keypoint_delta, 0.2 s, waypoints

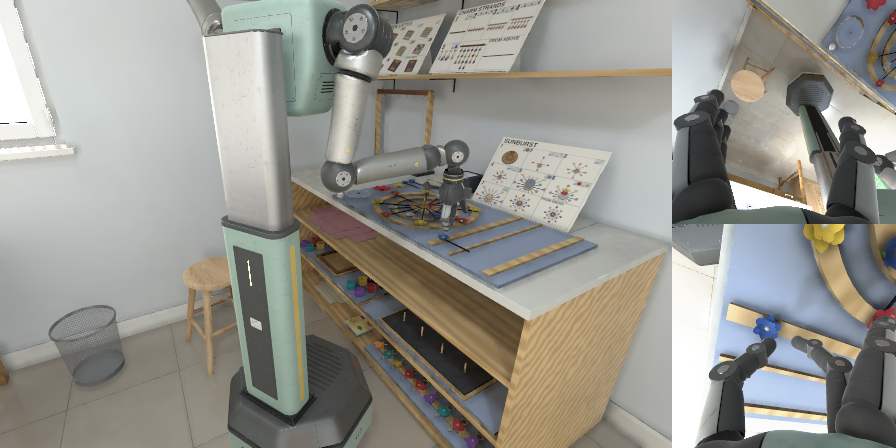R 357 438 1047, 5 99 9, 56 -10 82, 17, tips 0 -18 145, 23 98 133, 0 16 147, -23 100 131. L -222 -7 1557, 0 100 0, 84 0 -53, 126, tips 0 76 145, 23 -74 147, 0 -74 147, -23 -74 147. Base. Camera 1308, -1 38 92, 100 2 0

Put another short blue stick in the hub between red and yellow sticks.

R496505479503500502511501483t500500500i500503497m500500500r500504496 L500500500500500500500500500 B500500500
